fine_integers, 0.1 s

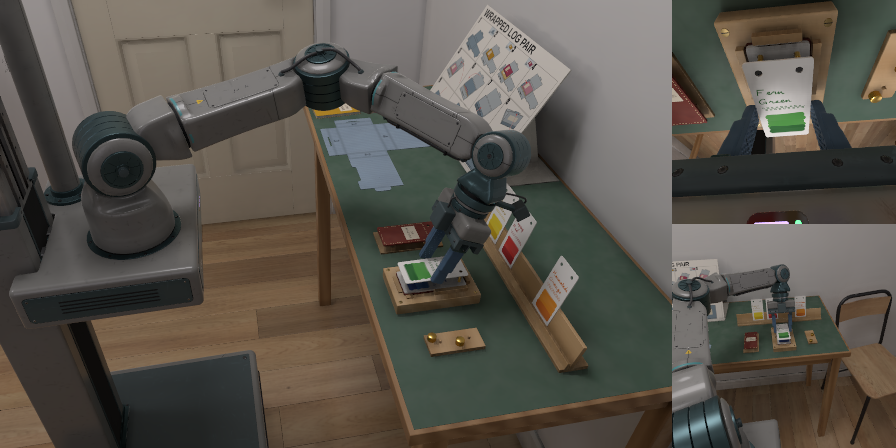R 563 -194 61, -39 0 -92, -1 -100 0, 53. Base. Camera 252 -886 715, 16 78 -61, 98 -20 0
56265,-19420,6074,-30790,234,6171,5320,0,0,0

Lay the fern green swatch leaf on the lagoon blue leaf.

56268,-19415,4981,-30789,236,6159,4737,1,0,1
